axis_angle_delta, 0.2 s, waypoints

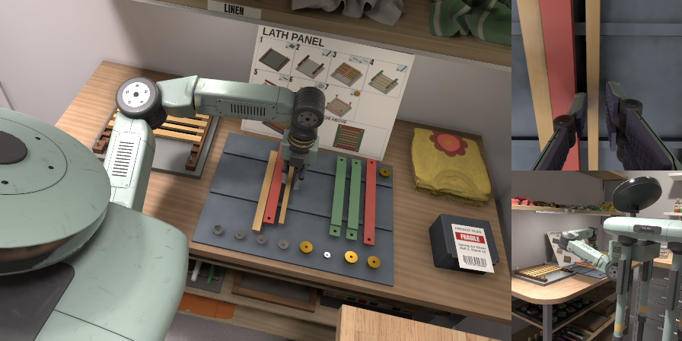R 635 -273 844, 0 0 -100, 9 -100 0, 19. Base. Camera -45 -306 1682, 62 12 -77, 28 -96 8

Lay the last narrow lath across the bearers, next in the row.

position: -0.1 0.4 0.0; rotation: 0.48 0.78 -0.41 0.1
base: 0.0 0.0 0.0
